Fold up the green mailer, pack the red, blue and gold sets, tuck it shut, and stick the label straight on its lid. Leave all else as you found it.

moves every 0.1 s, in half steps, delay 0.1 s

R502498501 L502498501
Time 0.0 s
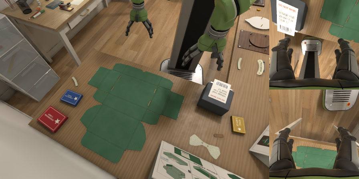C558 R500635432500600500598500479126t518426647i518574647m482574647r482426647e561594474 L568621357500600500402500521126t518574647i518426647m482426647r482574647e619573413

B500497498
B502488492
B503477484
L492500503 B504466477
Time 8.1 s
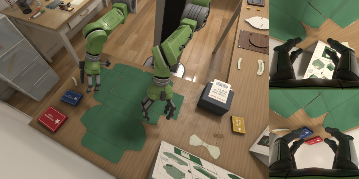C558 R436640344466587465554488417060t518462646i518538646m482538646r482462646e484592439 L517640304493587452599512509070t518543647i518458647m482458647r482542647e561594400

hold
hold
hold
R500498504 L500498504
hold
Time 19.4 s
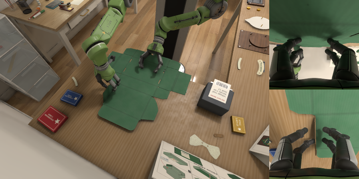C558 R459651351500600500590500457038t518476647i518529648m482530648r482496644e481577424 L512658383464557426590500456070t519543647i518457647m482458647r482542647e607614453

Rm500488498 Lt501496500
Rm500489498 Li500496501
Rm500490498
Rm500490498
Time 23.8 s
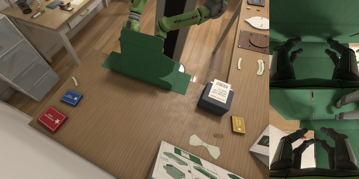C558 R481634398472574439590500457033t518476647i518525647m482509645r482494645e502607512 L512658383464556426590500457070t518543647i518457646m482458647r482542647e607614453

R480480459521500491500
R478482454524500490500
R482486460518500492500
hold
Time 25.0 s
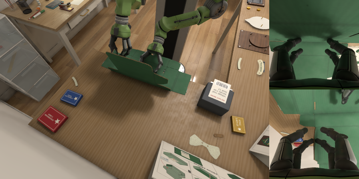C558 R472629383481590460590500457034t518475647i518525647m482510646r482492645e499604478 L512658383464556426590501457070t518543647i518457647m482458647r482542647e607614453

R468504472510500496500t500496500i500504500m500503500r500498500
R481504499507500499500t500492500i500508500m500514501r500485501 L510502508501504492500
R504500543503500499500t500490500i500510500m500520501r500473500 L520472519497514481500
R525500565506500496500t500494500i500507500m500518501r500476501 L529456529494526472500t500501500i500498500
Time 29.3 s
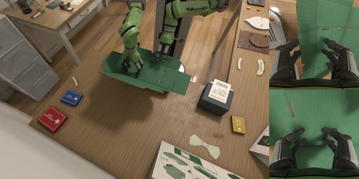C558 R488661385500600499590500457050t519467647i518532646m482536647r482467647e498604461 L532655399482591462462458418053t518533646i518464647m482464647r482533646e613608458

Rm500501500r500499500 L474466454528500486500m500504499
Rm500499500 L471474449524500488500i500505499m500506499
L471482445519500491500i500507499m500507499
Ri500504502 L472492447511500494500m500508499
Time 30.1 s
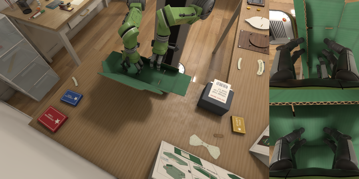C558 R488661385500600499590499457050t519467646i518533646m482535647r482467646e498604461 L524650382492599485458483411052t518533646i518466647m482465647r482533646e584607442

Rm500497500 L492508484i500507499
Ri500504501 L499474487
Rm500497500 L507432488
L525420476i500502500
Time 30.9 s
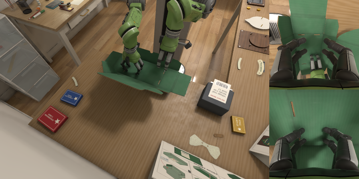C558 R488661385500600499590499457050t518467646i518533646m482534647r482467647e498604461 L533635369489598484459481411048t518533646i518470646m482470646r482533646e581603436

Rt501500500m500496500 L559532427496498514500
L556538428496498514500m500499500
Ri500505501 L555538432495498513500
L536526454496500509500
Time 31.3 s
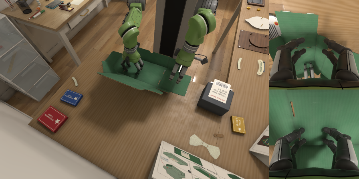C558 R488661384500600499590499457050t519467646i518533647m482533647r482467647e498604461 L544640355480596483461476411050t518533646i518467647m482468647r482533646e584605433

L514510482
hold
Rr500498501 L497500501498498499500
Rm500499499
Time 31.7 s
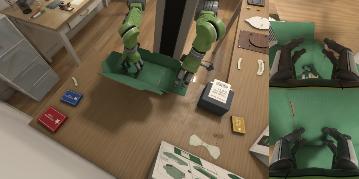C558 R488661384500600499590500457050t519467646i518533647m482532647r482467647e498604461 L549644349476595481462473411051t518533646i518467647m482467647r482533646e585606431

Ri500505501
L498502499
Rm500501500 L487522475500502500500
Rm500502500r500497501 L471546449503504499500
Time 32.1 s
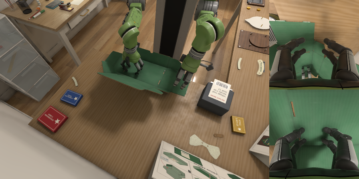C558 R488661385500600499590500457050t519467646i518533646m482531646r482468647e498604461 L548645348476595481463473411051t518533646i518467647m482467647r482533646e586606431

L459564463
L451568497501502498500
L472532536499502497500
Rm500501501 L500484563496500494500
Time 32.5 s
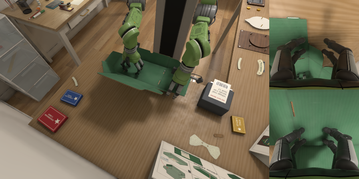C558 R488661384500600499590500457050t519467646i518533646m482532646r482467646e498604461 L540657343477596484460475412051t518533646i518467647m482467647r482533646e582607424

Rt499500500i500505502 L505464576496500490500
L493466575500500485500
L470476561505500483500
Rm500502500 L452486547507502483500
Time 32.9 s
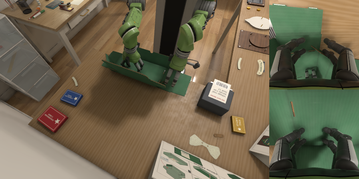C558 R488661385500600499590500457050t518467646i518533646m482532646r482467646e498604461 L540651357484597481459476412051t518533646i518467647m482467647r482534647e584608435

L442496530505502489500
Rt501500500m500502501r500497502 L439504516r500499500
L446512504503500499500
Rr500496502 L454516496
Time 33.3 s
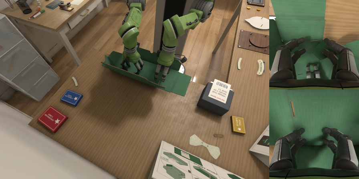C558 R488661385500600499590500457050t518467646i518533646m482533647r482467646e498604461 L528650364492598484456482412051t518533646i518467647m482467647r482533646e580606434

L463518495
Ri500504502 L474516496
L486510496
hold
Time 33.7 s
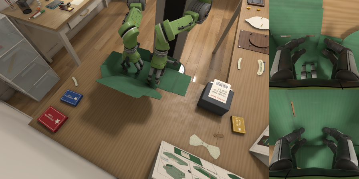C558 R488661385500600499590500457050t519467646i518533647m482533647r482468647e498604461 L521653363492599485456483412051t518533646i518467647m482467647r482532646e575606430

hold
Rm500502500 L500496500
Rr500495501 L502464505r500501501
L507426514
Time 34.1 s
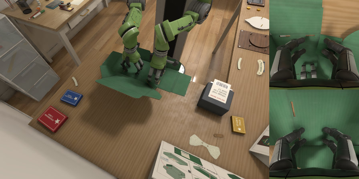C558 R488661385500600499590499457050t519467646i518533647m482533647r482467647e498604461 L521653364492599485456483412051t518533646i518467647m482467647r482532646e575606430

L522418524503500499500
L543428533506500496500
L564458540509500495500
Rm500501500 L582490543511500494500r500500499
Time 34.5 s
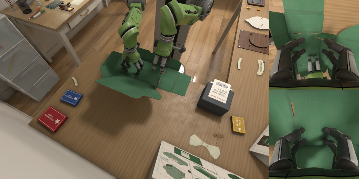C558 R488661385500600499590499457050t519467646i518533647m482534647r482467646e498604461 L528637369493599486456484411051t518533646i518467647m482467647r482533647e577602432

L589506546512500492500
L591508547514500493500
Ri500505501 L591508547514500493500
L587510545512500492500
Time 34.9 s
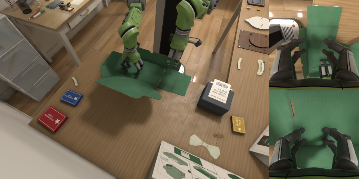C558 R488661384500600499590499457050t519467646i518533647m482534647r482467646e498604461 L547637379496600495456494411051t518533646i518467647m482467647r482533646e587601442

Rm500500499 L559540531509500493500
Rm500499500 L523576512
L502580496
L494564489
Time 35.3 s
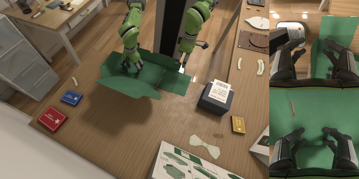C558 R488661385500600499590499457050t519467646i518533646m482534646r482467646e498604461 L557646385499600500456499410051t518533646i518467647m482467647r482533646e592603451

Rr500495502 L487532475
L481502457
L471482449495500502500
L461476449490500504500
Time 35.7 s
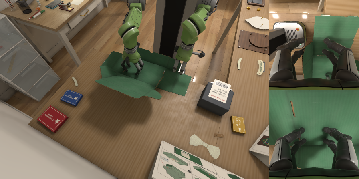C558 R488661385500600499590500457050t519467646i518533646m482533647r482467646e498604461 L555654379500600500456500410051t518533646i518467647m482467647r482533646e590606446

Rm500499500 L449478457486500507500
L441484469485500509500
L440488488489500506500m500503500
L443494507
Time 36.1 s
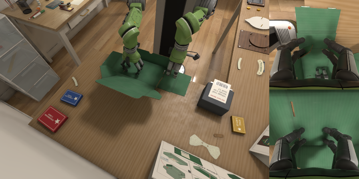C558 R488661384500600499590500457050t519467646i518533646m482533646r482467647e498604461 L543649369495599490456489411051t518533646i518467647m482465647r482533646e585606439

L451500523503500499500m500504500
L458504532508500497500
Ri500505502r500494502 L465510537513500495500m500502499
L474516537516500494500
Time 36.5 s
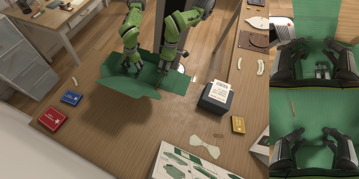C558 R488661384500600499590500457050t519467646i518533646m482533646r482467647e498604461 L533649375497600493456492411051t518533646i518467647m482468647r482533646e582606437

L482516532511500494500
L489514526505500498500m500499500
L494508515
Lm500498500
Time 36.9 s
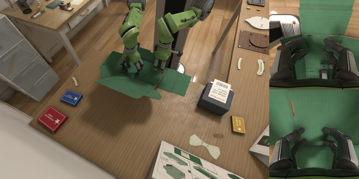C558 R488661384500600499590500457050t519467646i518533647m482533647r482467647e498604461 L530653381500600500455500411051t518533646i518467647m482469646r482533646e580605436

hold
L500498500m500498501
L497462497m500498501
Rr500494501 L497420492500498500500
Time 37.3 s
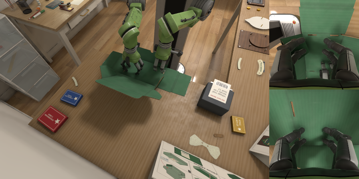C558 R488661384500600499590500457050t519467646i518533647m482533647r482467647e498604461 L530652381500600500455500411051t518533646i518467647m482468646r482533646e581605437

L515420491491490501500
L540446493480480500500
L555478493473474502500
L561500495469472502500
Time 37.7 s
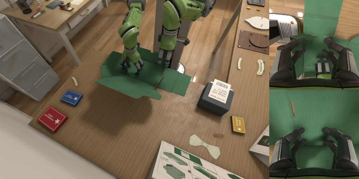C558 R488661384500600499590499457050t519467646i518533647m482533646r482467646e498604461 L533638379499600492462493408051t518533646i518467647m482467647r482533646e582601438

L564512498469470502500
Rm500501500 L564512498470470500500
L562512496470470500500
L560514497469472502500
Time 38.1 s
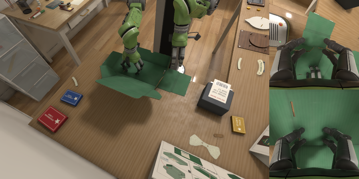C558 R488661384500600499590499457050t519467646i518533647m482533646r482467646e498604461 L549639378502594467486467406051t518533646i518467647m482467647r482533646e593607451

Rr500494502 L560514497469472502500
L560512497469470502500
Ri500506502 L560514497469470502500
L561520495469472502500
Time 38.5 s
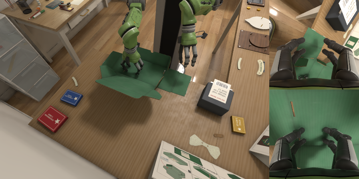C558 R488661384500600499590499457050t519467646i518533647m482533646r482467646e498604461 L563641376509584447507447416051t518533646i518467647m482467647r482533646e605608463

L554546495474476500500
L542578494483484499500
L530600491489492500500
L521606491
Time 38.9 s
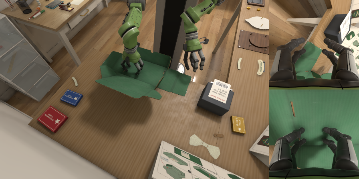C558 R488661384500600499590500457050t519467646i518533647m482533646r482467647e498604461 L574653375517575436519434428051t518533646i518467647m482467647r482533646e612607473

L510572496
L503528499
L500506500
hold
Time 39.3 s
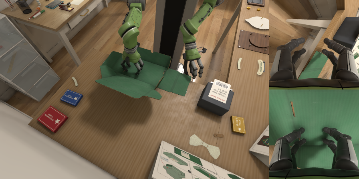C558 R488661384500600499590500457050t519467646i518533647m482533646r482467647e498604461 L576665374518574435520433429051t518533646i518467647m482467647r482533646e611608474

L498502499
L494504489
L489508474
L486506466
L486500466502498501500
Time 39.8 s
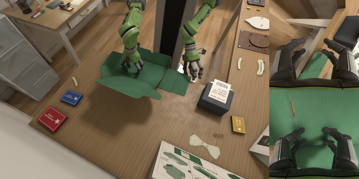C558 R488661384500600499590500457050t519467646i518533647m482533646r482467647e498604461 L575667371518574435520433429051t518533646i518467647m482467647r482533646e609609473

L491474475
L500446489
L501430498504500500500
L496426498510500502500m500501500
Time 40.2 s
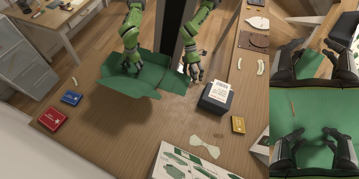C558 R488661384500600499590500457050t519467646i518533647m482533646r482467647e498604461 L574661366518575436521433428051t518533646i518467647m482466647r482533646e606610470

L487426499516500504500
L480428502520500504500m500502499
Ri500507501 L469432502526502506500m500503499
L459436505529504508500
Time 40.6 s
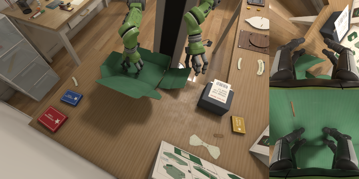C558 R488661384500600499590500457050t519467646i518533647m482533646r482467647e498604461 L572645367516581444522442422051t518533646i518467647m482465647r482533646e602610465

L442442508534504508500
Re500508504 L426452512537506509500m500504500e450474418
L409464516537508509500
L400476521537506509500
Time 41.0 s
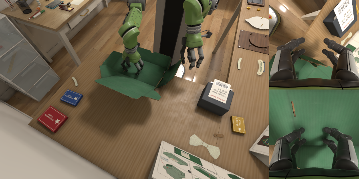C558 R488661384500600499590500457051t519467646i518534646m482533646r482467647e498604461 L560634370509593464521463409051t518533646i518467647m482465646r482533646e593607451

Ri500504502m500499500 L407494520535488510500m500504500
Ri500503502 L420508514532464511500m500505500
Ri500502502 L443518511528438512500
L462522508521418513500m500501500
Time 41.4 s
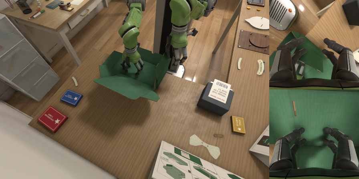C558 R488661384500600499590500457053t519467646i518535646m482533646r482467647e498604461 L541632374504599489532489406051t518533646i518467647m482470647r482533646e582601436

L472524506511414509500m500499500
Ri500501501r500493501 L474526504505420504500m500497500
Re500494504 L473526502499440502500m500496500
Ri500500501 L476524496500464500500m500495500
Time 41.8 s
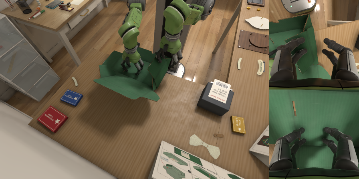C558 R488661384500600499590499457052t519467646i518535647m482533646r482467647e498604461 L534637376500600500581500441051t518533646i518467647m482471646r482533646e578603432

L495486491500484500500
L515440489i500496500m500496500
L532416485i500496500m500498500
R498516510i500499502r500494502 L537414483i500496500
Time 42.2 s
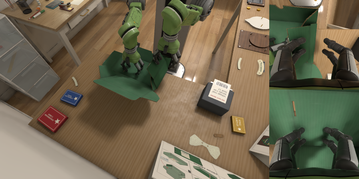C558 R489661384500600499590499457052t519467646i518535646m482533646r482466646e498603461 L533634374500600500590500456049t518533646i518469647m482467646r482533646e577599430

R498480510 L518436488m500501500
R497434512 L489464495
R481390514i500498499r500502499 L451492503i500501500
R464380528500498500500r500505498 L421516508
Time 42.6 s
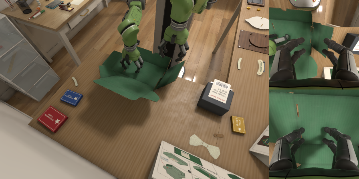C558 R488655385500600500590500457051t519467646i518534648m482533646r482461648e498601461 L536621371499600500590501455052t518533646i518465647m482467646r482533646e578586430

R455418529497480501500 L416550510
R454468517496456505500 L425582508
R454496511495442507500r500502500 L448606506
R458502508493440506500 L472618506
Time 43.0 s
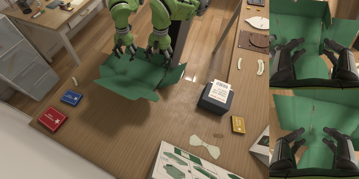C558 R481638390500600498594500467050t519467646i518533647m482533646r482466646e496596464 L521628372501600501590500455051t518533646i518466647m482467646r482533646e569594425

R459500509492442503500e492494518 L491616507
R459500511491442505500 L500608506
R458500513491440505500 L502580505
R457500510491440505500 L501550503
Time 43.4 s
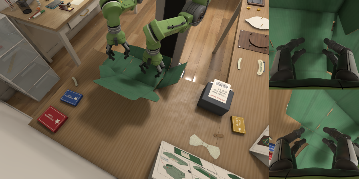C558 R470639391499600491598503517050t519467646i518533647m482533646r482467646e494595468 L516656373501600501590500455051t518533646i518467647m482467646r482533646e569606426

R457504510493442506500 L502530501
R457504510493442506500 L504520502
R456504507491440505500 Lr500499501
R456506506491440505500 Lr500500501
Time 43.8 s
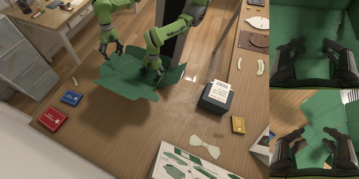C558 R460639394501599485581508558050t519467646i518533647m482533646r482467646e492595470 L515661373499600500590500455050t518534646i518467646m482468646r482534646e570607427

R458518506491446505500 Lt500496500i500505500m500505500r500495500
R463532506493452506500 Lt500493499i500510499m500510499r500489499
R477526503496470505500 Lt500491499i500513498m500513498r500487498
R493512501499488502500 L506520502i500512498m500510498
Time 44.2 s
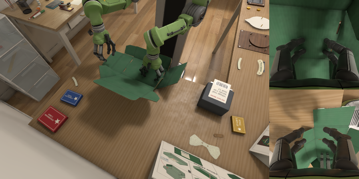C558 R451643395505598480550515585050t519467646i518533647m482533646r482467646e489595471 L515661373499600499590500455049t518533646i518468646m482469646r482533646e570607427

Lt500495500i500505500m500502500r500496500
Lt500498501i500497501m500496501r500503501
Lt500500501i500494502m500494502r500506502
Lt500501501i500493502m500493502r500506502
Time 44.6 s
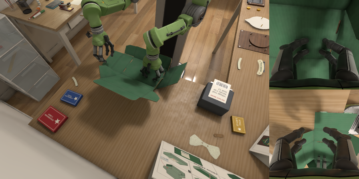C558 R450644395505598480545516588050t519467646i518533647m482533646r482467646e489596471 L515662373501600499590499456036t519529645i518478644m482478644r482523645e569607427

R499500497 Li500493502m500493502r500506502
Lt500502501i500492502m500492502r500507501
hold
R501500498 Lm500493502
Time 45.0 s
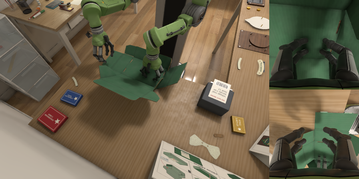C558 R450645395505598480545516588050t519467646i518533647m482533646r482467646e489596471 L515662373500600499590499455039t519530645i518476645m482476645r482525645e569607427

Li500493502m500493502
Li500493502
R497510492500502500500 Lt500502501r500505502
R484536470500506500500
R488560456501508498500
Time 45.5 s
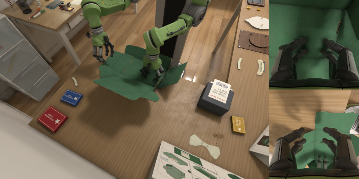C558 R450645395505598480545516588050t519467646i518533647m482533646r482467646e488596470 L515662373500600499590500455039t519530645i518475645m482475645r482528645e570607427

R514568462 Lm500493501r500504501
R538550486499502502500
R548500520499502508500
R552462541500502511500
